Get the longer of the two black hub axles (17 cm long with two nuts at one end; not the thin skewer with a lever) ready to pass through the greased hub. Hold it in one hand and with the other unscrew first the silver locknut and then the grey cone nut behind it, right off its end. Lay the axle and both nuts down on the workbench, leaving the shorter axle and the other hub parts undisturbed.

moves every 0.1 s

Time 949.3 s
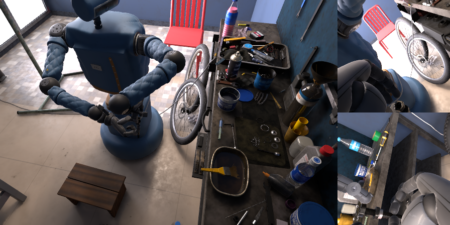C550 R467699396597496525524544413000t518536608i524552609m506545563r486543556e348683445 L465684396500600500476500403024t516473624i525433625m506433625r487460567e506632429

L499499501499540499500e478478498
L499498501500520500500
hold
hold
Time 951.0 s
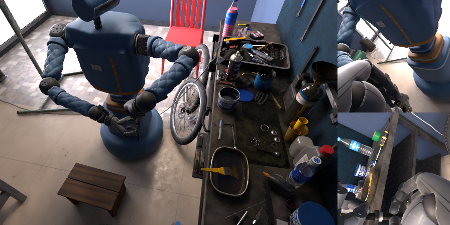C550 R467699396597496525524544413000t517536608i524552609m506545563r486543556e348683445 L466684396500600500576500435005t515464622i525439625m506446621r487460561e523634440

L499498502500446500500t504488496i499511496
L499498502499447500500t503491497i499509497m500499501r500499497e531505535
L498498503499451500500t503493498m500498501
L498498503499456500500t503494499i499507498m500497502
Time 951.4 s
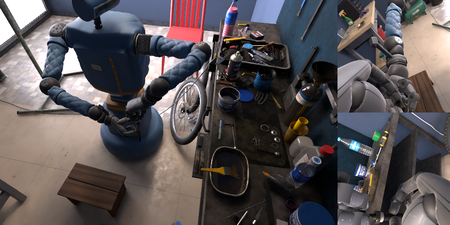C550 R467699396597496525524544413000t516536608i524552609m506545563r486543556e348683445 L466684396500600500600500510005t515464623i525439625m506446622r487459558e537637455

L498499502499459500500t503495499r500499499
L498498502500462500500t503495499i499506498m500498501
L498498502500464500500t503495499r500499500
L498498501499464500500t503496499i500505499m500498500e504508503
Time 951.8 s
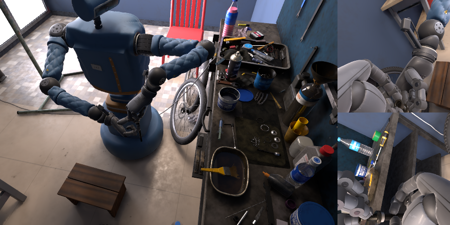C550 R467699396597496525524544413000t516536608i524552609m506545563r486543556e348683445 L465684396500600500577500564008t516466624i525440625m506444623r487458557e542640462

L499498501499463500500i500504499r500500502
L499498501500463499500t502496499e495498491
L498497501500462499500r500501502
L498499501500459499500t502495498i500505498e485488479
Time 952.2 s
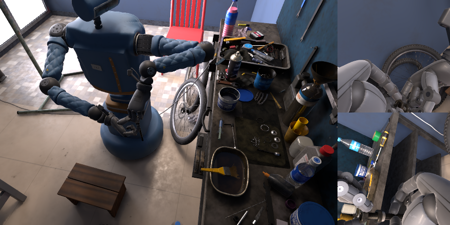C550 R466699396597496525524544413000t516536608i524552609m506545563r486543556e348683445 L465684396499600501530500595009t517467624i525440625m506442623r487458559e541640460

L498499501499456499500t502494498
L498498501499453499500t502493498m500501500r500499499
L498497500500452499500t502490497i499506498m500502499
L499496500500468499500t502487496i499508497m500504498r500499498
